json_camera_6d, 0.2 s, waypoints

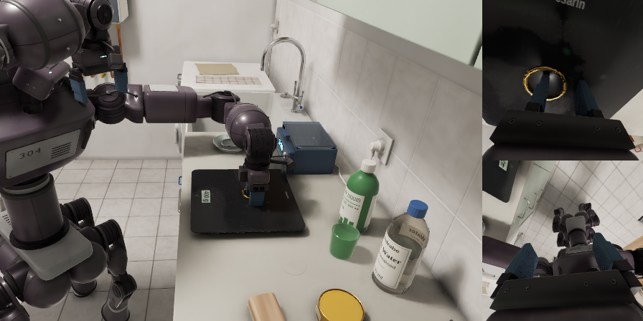R -327 -163 836, -6 87 50, -63 36 -69, 94. L 38 100 1011, -5 86 50, 13 51 -85, 44. Camera 623, 6 -87 -50
{"right": {"position": [-0.327, -0.163, 0.836], "rotation": [0.778, 0.353, -0.520, -0.625, 0.356, -0.694], "gripper": 0.094}, "left": {"position": [0.038, 0.100, 1.011], "rotation": [0.990, -0.026, 0.140, 0.134, 0.506, -0.852], "gripper": 0.044}}

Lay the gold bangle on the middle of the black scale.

{"right": {"position": [-0.327, -0.163, 0.836], "rotation": [0.778, 0.353, -0.520, -0.626, 0.357, -0.694], "gripper": 0.094}, "left": {"position": [0.039, 0.101, 1.011], "rotation": [0.990, -0.027, 0.140, 0.134, 0.508, -0.851], "gripper": 0.044}}
